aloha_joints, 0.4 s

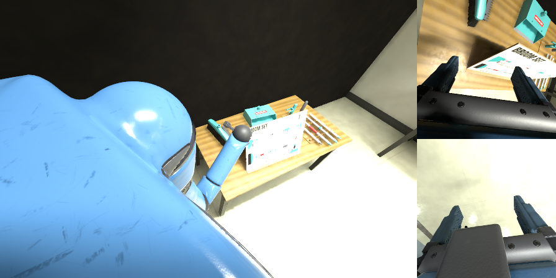R joints 62 18 87 1 -96 -141, 316 -651 244, 8 -12 -99, 98 -18 10, 94. L joints 17 4 116 -11 -88 -111, 517 393 335, 44 33 -83, 90 -11 43, 94. Torso joints 646. Base. Head 54 52. Camera 73 63 1009, 36 50 -78, 81 -58 0
[0.292, 0.069, 2.028, -0.195, -1.544, -1.943, 1.00, 1.080, 0.314, 1.511, 0.015, -1.678, -2.462, 1.00, 0.646, 0.000, 0.000, 0.000, 0.949, 0.902]

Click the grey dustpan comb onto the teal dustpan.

[0.289, 0.069, 2.027, -0.197, -1.545, -1.941, 1.00, 1.080, 0.317, 1.504, 0.014, -1.676, -2.462, 1.00, 0.646, -0.014, 0.015, -0.032, 0.949, 0.902]
